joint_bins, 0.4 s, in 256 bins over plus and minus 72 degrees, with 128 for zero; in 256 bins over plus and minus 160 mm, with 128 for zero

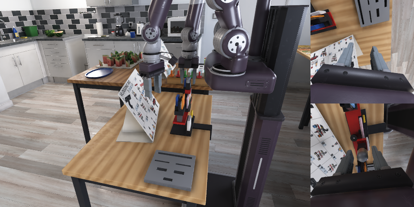R joints -49 8 34 123 2 15 -43, 229 6 268, -1 0 -100, -100 -1 1, 49. L joints 18 17 9 131 -1 23 -41, 334 278 309, 0 0 -100, 41 91 0, 46. Torso joints 807. Base. Camera 119 974 607, 26 -86 -43, -96 -27 -3

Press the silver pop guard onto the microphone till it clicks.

128 123 124 130 127 135 129 133 128 128 128 128 128 128 128 125 128 128 128 128
